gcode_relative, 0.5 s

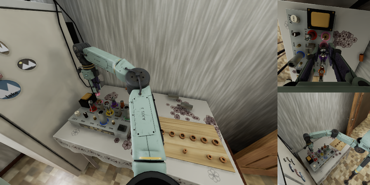R 623 483 195, -2 -1 -100, 98 19 -2, 27. Base. Head 20 38. Camera 237 30 565, 74 27 -62, 34 -94 0

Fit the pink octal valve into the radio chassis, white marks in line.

G91 G1 X2.7 Y16.2 Z-41.1 A0.0 B-0.1 C11.1 S17.1
